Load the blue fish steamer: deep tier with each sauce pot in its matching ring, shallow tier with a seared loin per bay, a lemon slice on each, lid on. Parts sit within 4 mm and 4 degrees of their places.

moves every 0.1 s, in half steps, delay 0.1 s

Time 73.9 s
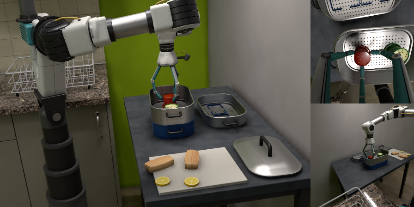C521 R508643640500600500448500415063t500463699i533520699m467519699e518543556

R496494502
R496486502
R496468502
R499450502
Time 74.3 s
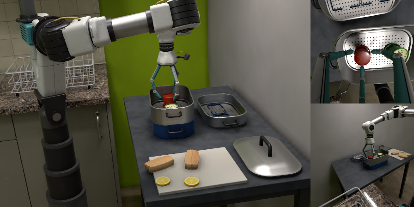C521 R508642640500600500448500415067t500460699i534520699m465520699e518543556

R502432501
R508422499
R529428504500498500500
R554446505500496500500t500497500i503501500m497502500
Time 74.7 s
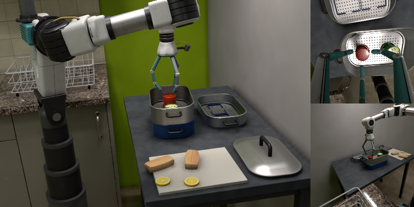C521 R509631640501600500448500415067t500460699i534520699m465520699e518539555

R585470505500492500500t500491500i508504500m492504500e500498494
R610490505500492500500t500486500i512507500m488507500e501506498
R624500507500490500500t500484500i514508500m486508500e503518508
R629504506500490500500t500484500i515509500m485509500e505528515
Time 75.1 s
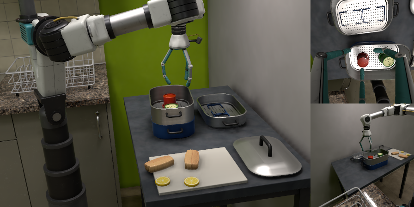C521 R523626641500600500451500413091t500448699i544526699m455526699e517537553

R631508507498490499500t500484500i515509500m485509500e505532525
R628510508500490497500t500484500i515509500m485509500e504532532
R621522507500492497500t500483500i515508500m486508500e503536542
R611536506501492498500t500483500i515508500m486508500e502542544
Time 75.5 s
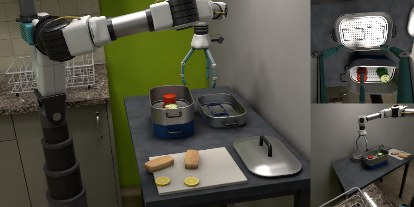C521 R545628642499600500456500410136t500426699i564537700m436537700e518542557

R598560506501492498500t500488500i511506500m489506500e501552548
R584580504t500494500
R565586504500494497500
R548580502
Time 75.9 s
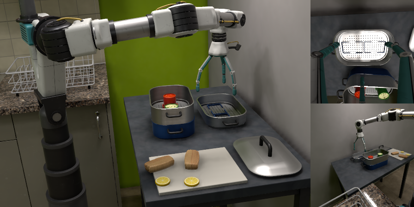C521 R562638643499600500460500408166t500411699i578545700m423545700e518549565

R530562502
R516542500
R504524501
hold
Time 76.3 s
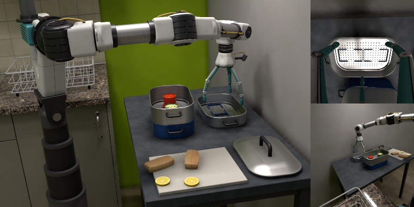C521 R568649643499600500461500408166t500411699i578545700m422545700e518557571

hold
hold
hold
R498504499
R497512497
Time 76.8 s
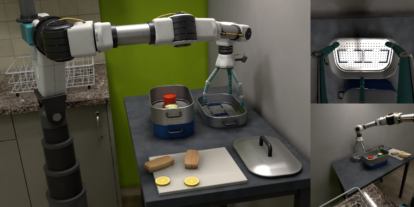C521 R568650643500600500461500408166t500411699i578545700m422545700e518558571

R498528496
R497542497
R498550499
R497550500
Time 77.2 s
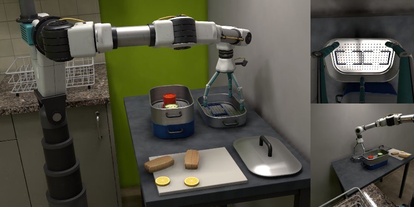C521 R568656643500600500461500408166t500411699i578545700m422545700e517562572

R497538500
R497522500t500497500i502502500m498502500
R497510500t500491499i507504499m493504499
Rt500487496i511507496m489507496
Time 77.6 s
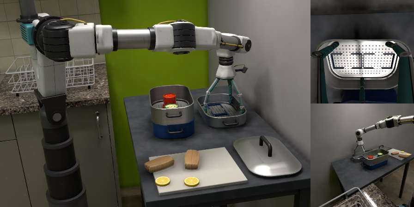C521 R568662643500600500461500408175t500406699i581547699m419547699e517565573

Rt500485492i514508492m486508492
R497498500t500480487i517509488m485509489
Rt500478486i518509486m480511486
Rt500479487i519508487m476515484
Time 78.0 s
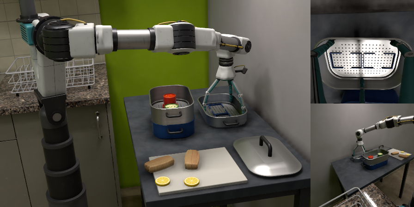C521 R568662642500600500461500408175t500395692i589554693m419546697e517565573

Rt500480489i519506488m471519482
Rt500481489i520507488m467522480
Rt500479489i522508488m463525478
Rt500478489i523509488m459527475
Rt500477489i525509487m456530472
Rt500475488i527510486m453532469
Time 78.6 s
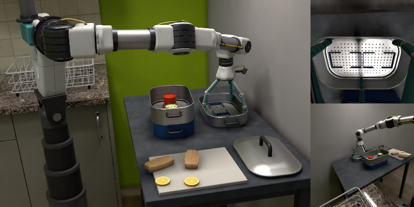C521 R568663643500600500461500408175t500393689i591555689m420544695e517565573

Rt500473487i528511485m450534466
Rt500472486i530511484
Ri531512482
Ri533512481
Ri534512479m450534465
Ri536513478
Rt500472484i537513477m449534465
R497490500i537514476
R496482499i538514475
R494466500i538514474
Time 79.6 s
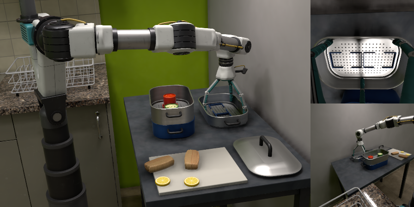C521 R568662643500600500461500408175t500394691i593555690m422547695e517565572

R490446499i539514473
R484422497i540514472
R478400494
R471384491i541515470m447531465
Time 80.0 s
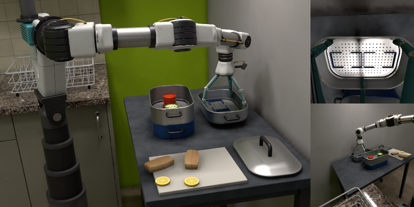C521 R567656642500600500461500408175t500395691i593556690m422547695e518561570

R462376489i541515470
R455374488500502500500
R441388483m446530465e500432457
R423410476499504502500i541515470
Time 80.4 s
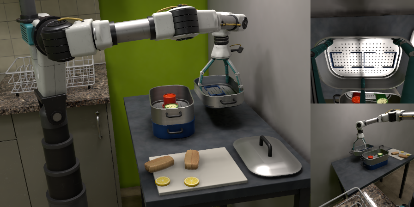C521 R562637641501600500461501408175t500395691i594555690m423547695e519550563

R403438469m446529465
R385462464497504503500
R375478461
R370486461500504503500m446529465
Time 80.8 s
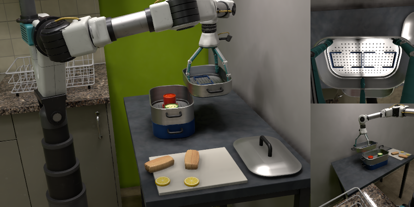C521 R546625635501600500459500409175t500394691i594555690m422547695e518539550

R370490461500504503500i542515470
R371490460499504504500e492482448
R383494465497504503500e493484459
R401500470497504503500m445529465
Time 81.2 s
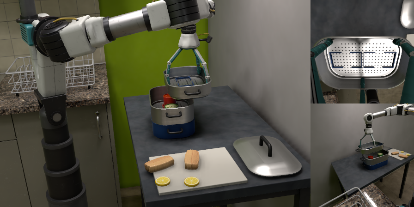C521 R527624629500600500457500410175t500394691i594554690m422546695e517537542

R428508480
R457512489
R478510494m445529465
R490506499
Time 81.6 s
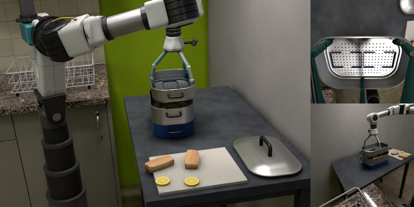C521 R513625625499600499456499410175t500394691i594554690m422546695e516536539

R496502499m445528465
hold
hold
hold
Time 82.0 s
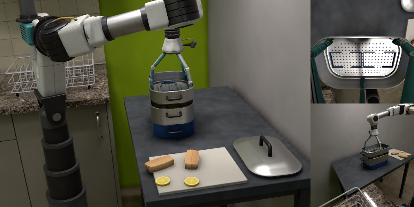C521 R513627625499600499456499410175t500393690i593554690m422546696e516537539

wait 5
Rm445528465
hold
hold
hold
R495498503500502500500
R495502503
R493514505503504500500
R495526503
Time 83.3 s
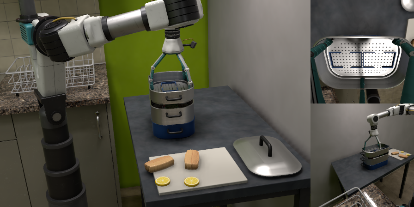C521 R513627625499600499455499411175t500393690i593554690m422545696e516537539

R496526502
R496520502t500485494i527510484m471515491
R497510503t500498502i513506493m485508499
R496504502t500504505i509505495m489506499
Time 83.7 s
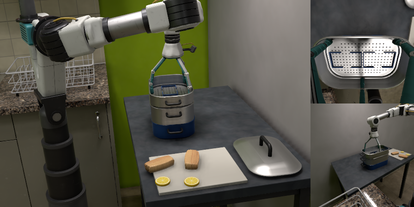C521 R513631625499600500454500411175t500393691i593553690m422545697e517539539

Rt500500499i500500501m498500500
Rt500516503i479486508m533479504
Rt500531506i460475511m554468502
Rt500535507i454473509m556468498
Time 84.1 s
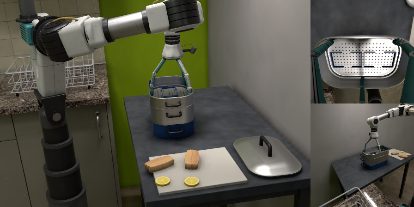C521 R513632625499600500454500411175t500399694i589552692m428541702e517540539

Rt500506502i498499502m477513496
Rm458524497
hold
Rt500498500
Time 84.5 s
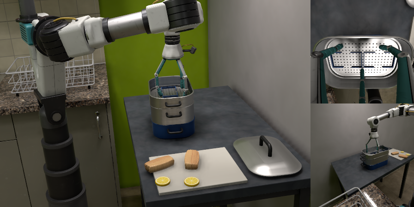C521 R513632625499600500454500411136t500421700i565537700m441534702e517540539

hold
hold
R497492500
R497484500
R497464500
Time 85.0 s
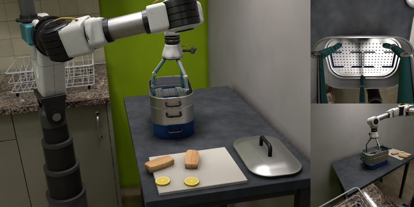C521 R513632625499600500454500411150t500419700i570540699m429541699e517540539

R495446496500502500500
R493434483500506500500
R490434462500514500500t500503500i497498500m504498500
R485450429498524499500t500509500i492495500m508495500
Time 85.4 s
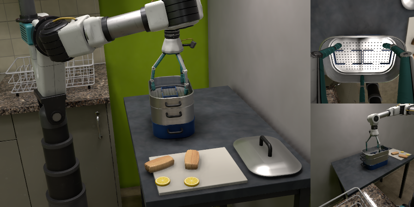C521 R512625625499600501453500412150t500419700i570540699m429541699e516537537

R480466401498534499500t500512500i489494500m511494500
R474484380497542500500t500512500i489494500m511494500e463500375
R473492369499546502500t500512500i489494500m511494500
R472498365499548502500t500512500i489494500m511494500
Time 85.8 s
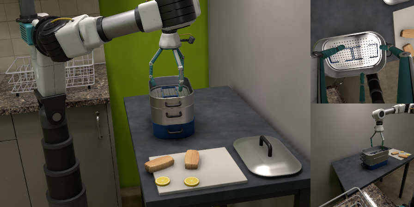C521 R510618608500600501436500423120t500433700i557533699m443533699e510535517

R472498365500548500500t500512500i489494500m511494500
R472500365497548500500t500512500i489494500m511494500
R472506367497546500500t500501500i498499500m502499500
R472518370497544500500t500512499i485491499m516491499
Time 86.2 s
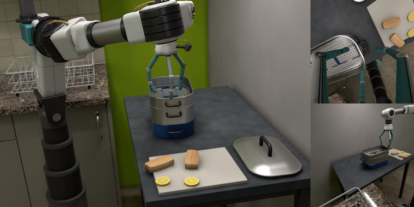C521 R506618588500600501419500441092t500448700i545526699m455526699e502540499

R473536376497544500500t500503500i498498500m502498500
R476556384497542500500t500504500i499499500m501499500
R477572393497538500500
R478584397497536500500
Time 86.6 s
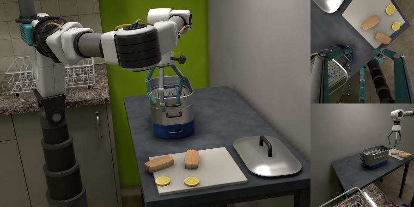C521 R502624566500600501407500463078t500453699i539522699m461522699e486551479

R477590398498536499500
R478590399498536499500e370570430
R479588402498534499500
R481582415498530499500
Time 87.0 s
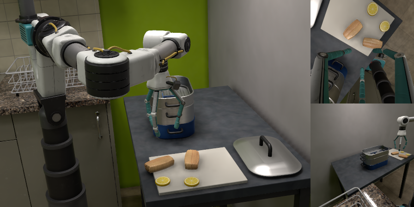C521 R499638549500600500401500484080t500453699i540523699m460523699e467562466

R484574430498524499500
R488556455498516499500
R493540475
R497522492500504500500
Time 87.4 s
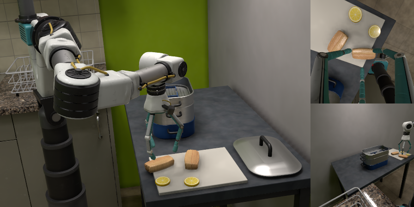C521 R496652536500600500400500499080t500453699i540523699m460523699e452569460

R498512499
Re491506498
hold
hold
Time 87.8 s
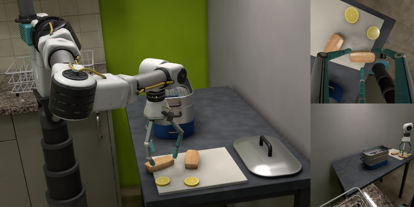C521 R496655535500600500400500501080t500453699i540523699m460523699e450569460

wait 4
R499498502
hold
hold
hold
R499502502
R497510503
R497522503
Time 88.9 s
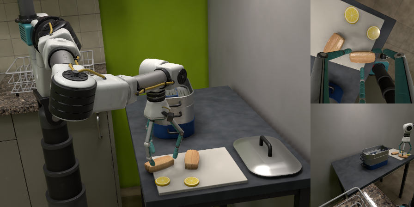C521 R496655535500600500400500500080t500453699i540523699m460523699e450569460

R497530503e510482501
R497526503e510482501
R499518502t500503500i498499500m502499500e504492501
R499508502t500508500i493496500m507496500e499500502
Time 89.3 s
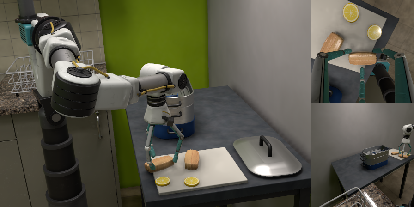C521 R496660535500600500400500500080t500454699i540523699m460523699e453567460

Rt500512500i490494500m510494500
Rt500512500i490494500m510494500
Rt500501500i495498500m501500500
Rt500503499i496499499m507495499
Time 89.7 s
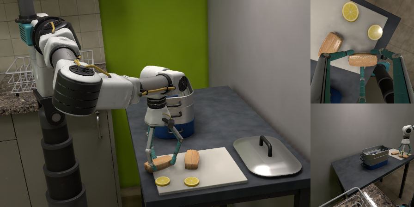C521 R496661535500600500400500500064t500463700i533518699m465521700e453567461

Rt500507498i491497498m513491497
R499500502i492498498
Rt500509498i490497498m514491497
R499496502t500508499m512492498
R497494503i491498499
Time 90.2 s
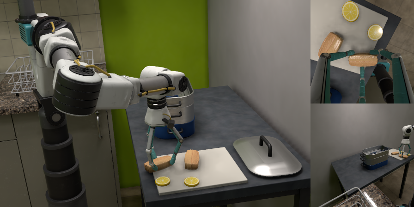C521 R496661535500600500400500500060t500465699i530517699m466520699e453567461

R498482506498498499500
R498464514498496499500i492496499m512493498
R502440531500492500500
R505416549500486500500
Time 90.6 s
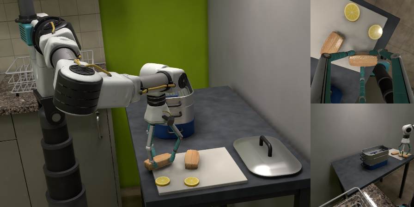C521 R497658536500600500400500499058t500466699i529515699m466520699e454567461

R508398567500480500500
R509388579500476500500
R509386584500476500500
R508384586500476500500
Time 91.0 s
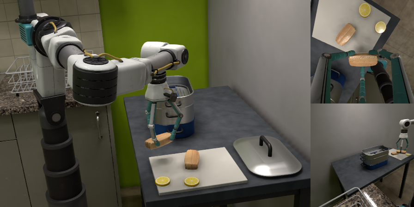C521 R498642547501600500401500488057t500466699i529514699m466521699e463563464

R508388589500474500500
R508394592500472500500i492499498m512491498
R510410601500470500500e592436574
R512430611499468502500
